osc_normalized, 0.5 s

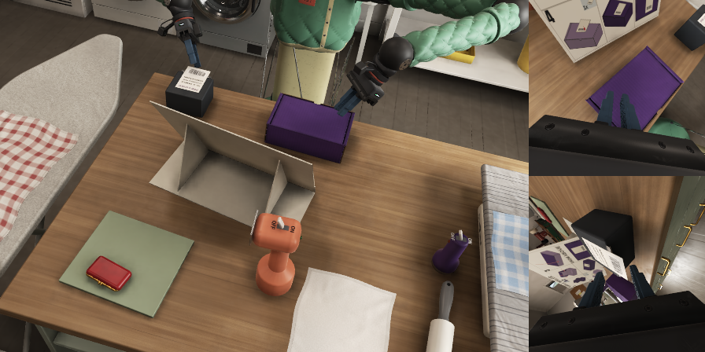R 662 -371 97, 70 42 -58, -66 9 -74, 46. L 857 91 161, 24 -52 -82, -90 -43 0, 14. Base. Camera 1940 -69 1060, -66 -2 -75, -13 99 9

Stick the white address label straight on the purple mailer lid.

[0.080, 0.042, -0.066, 0.001, 0.004, 0.014, 0.17, -0.001, 0.000, 0.001, 0.000, 0.000, 0.000, 0.75, 0.000, 0.000, 0.000]
